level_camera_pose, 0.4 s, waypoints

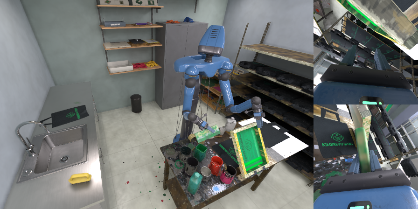R 513 921 955, 82 42 -38, 4 -71 -71, 26. L 927 857 967, 20 83 -51, 71 23 66, 55. Base. Camera 1260, 1 56 83, 100 -2 0
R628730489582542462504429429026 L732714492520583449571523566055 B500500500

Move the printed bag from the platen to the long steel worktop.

R628730489582543461504429430000 L765715508523580445553537576055
